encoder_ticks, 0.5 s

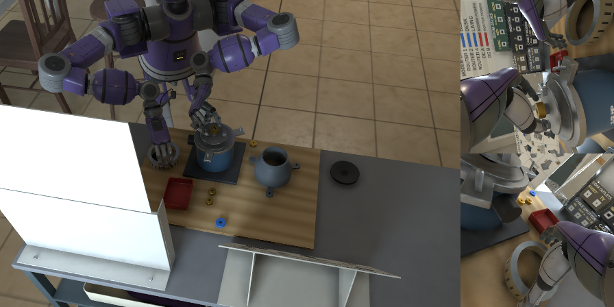R joints 125 61 -119 138 38 -73 95, 429 -185 53, 0 -1 -100, 100 -9 0, 96, tips 14 -19 118, 21 113 119, 4 114 121, -13 112 119. L joints 130 21 -108 128 27 -79 38, 499 -30 174, 75 33 -57, -41 91 0, 26, tips 15 -18 124, 15 -75 125, 6 -43 74, -10 -40 66. Torso joints 423. Base. Camera 1389 -337 1148, -60 25 -76, 38 93 1
3473,2738,699,3623,2477,1217,3134,96,14,-19,118,21,113,119,4,114,121,-13,112,119,3521,2283,821,3507,2351,1144,2475,26,15,-18,124,15,-75,125,6,-43,74,-10,-40,66,423,0,0,2048

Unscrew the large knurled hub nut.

3519,2743,701,3635,2524,1210,3119,96,15,-21,118,21,114,118,4,116,120,-13,117,116,3522,2283,821,3507,2352,1145,2475,27,15,-18,124,15,-75,125,6,-43,74,-10,-40,66,423,0,0,2048
